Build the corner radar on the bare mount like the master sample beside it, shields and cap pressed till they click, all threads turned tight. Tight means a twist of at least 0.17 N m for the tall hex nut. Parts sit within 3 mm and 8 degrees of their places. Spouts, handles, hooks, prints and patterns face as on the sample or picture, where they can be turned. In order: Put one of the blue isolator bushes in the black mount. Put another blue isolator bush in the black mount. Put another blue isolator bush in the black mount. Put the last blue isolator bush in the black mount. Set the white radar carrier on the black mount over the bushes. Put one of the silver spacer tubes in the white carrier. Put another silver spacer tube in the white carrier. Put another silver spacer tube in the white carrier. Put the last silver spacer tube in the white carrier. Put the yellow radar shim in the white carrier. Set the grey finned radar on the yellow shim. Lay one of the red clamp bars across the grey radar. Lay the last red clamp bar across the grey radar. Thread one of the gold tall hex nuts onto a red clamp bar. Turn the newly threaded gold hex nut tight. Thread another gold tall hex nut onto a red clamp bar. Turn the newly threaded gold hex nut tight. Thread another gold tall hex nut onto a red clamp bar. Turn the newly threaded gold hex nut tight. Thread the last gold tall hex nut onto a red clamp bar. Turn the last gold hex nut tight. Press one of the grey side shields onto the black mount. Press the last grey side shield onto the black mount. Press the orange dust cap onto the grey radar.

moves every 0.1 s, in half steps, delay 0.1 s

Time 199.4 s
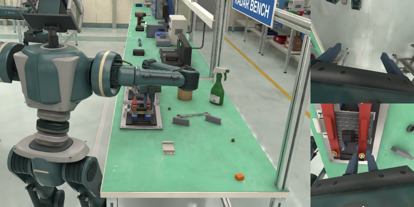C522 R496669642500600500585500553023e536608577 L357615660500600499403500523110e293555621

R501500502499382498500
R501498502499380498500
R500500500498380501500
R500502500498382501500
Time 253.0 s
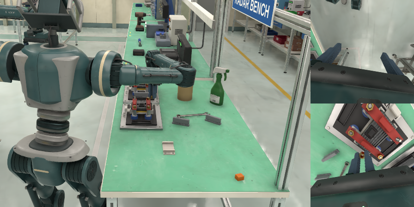C522 R495661659501600500411500545013e531608595 L357615660500600499403500523110e294555621

R420488552500436500500
R435498541500448500500
R452506530500458500500
R473516519501470502500
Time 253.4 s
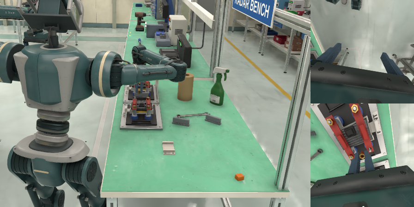C522 R479659669500600500400500503013e523608608 L357615660500600499403500523110e294555621

R488524508501480502500
R496518502500488500500
hold
hold
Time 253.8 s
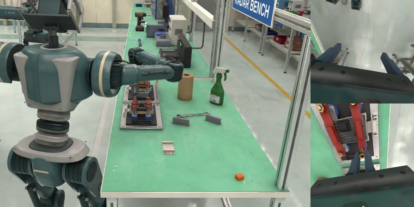C522 R477663671500600500401500489013e522610610 L357615660500600499403500523110e294555621

hold
R500508500
R499518498
R499522498
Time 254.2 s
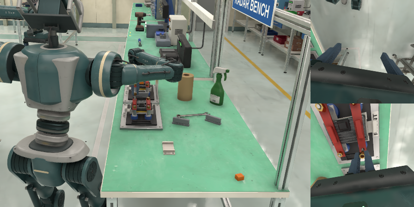C522 R477664671500600500401500490013e522610609 L357615660500600499403500523110e294555621

R500520500
R500518500
R500518500
hold
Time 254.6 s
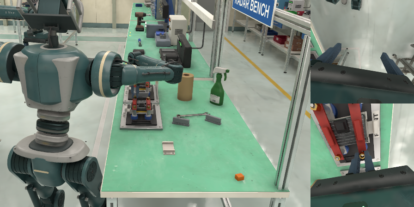C522 R477668671500600500401500490013e522612609 L357615660500600499403500523110e294555621

R501504502
hold
hold
R501504502500546500500
R501504502500594500500
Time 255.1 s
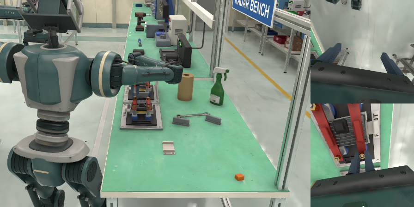C522 R477668671500600500400500501013e522612609 L357615660500600499403500523110e294555621

R501504502502614499500
R501504502502616499500
R501504502500618500500
R501504502502616499500
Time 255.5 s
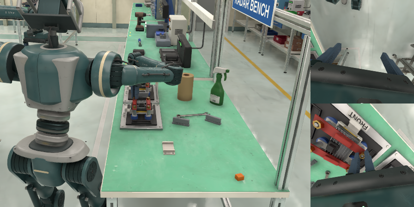C522 R477668671500600500434500575013e522614609 L357615660500600499403500523110e294555621

R502504504502616499500e500500500
R502504504503616501500
R502504504503618501500
R502504504502616499500
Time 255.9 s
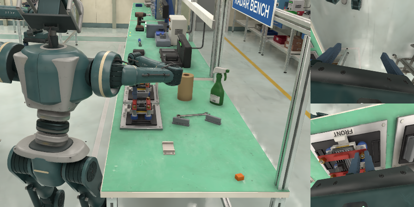C522 R476668671500600500511500599013e522615609 L357615660500600499403500523110e294555621

R502504504502618499500
R502504504503616501500
R502504505503616501500
R502504505502618499500
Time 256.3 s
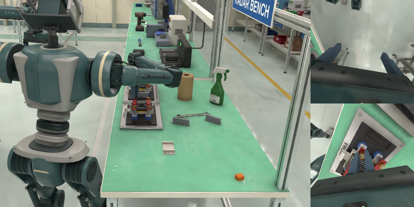C522 R476668671500600500581500558013e521617609 L357615660500600499403500523110e294555621

R502504505502616499500
R502504505502616499500
R504504505502616499500
R504504505502616499500
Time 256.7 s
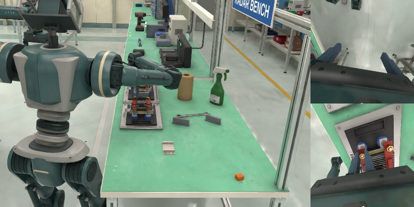C522 R476669671499600499598500478013e521619609 L357615660500600499403500523110e294555621

R504504505502618499500
R504504505502618499500
R504504505502618499500
R504504505502618499500
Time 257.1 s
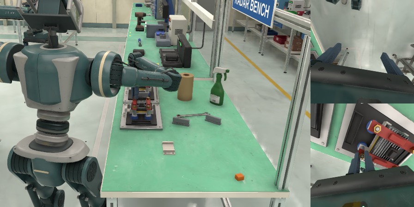C522 R476669670499600499549500413013e520621609 L357615660500600499403500523110e294555621

R504504505502616499500
R504504505502616499500e499506498
R503504503502616499500
R503504503502608499500
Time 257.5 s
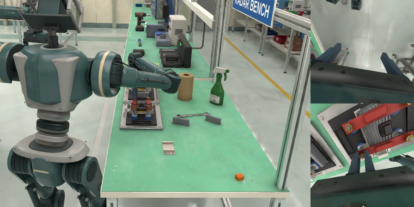C522 R476669670499600500468499405013e520623608 L357615660500600499403500523110e294555621

R503504503501572497500
hold
hold
hold
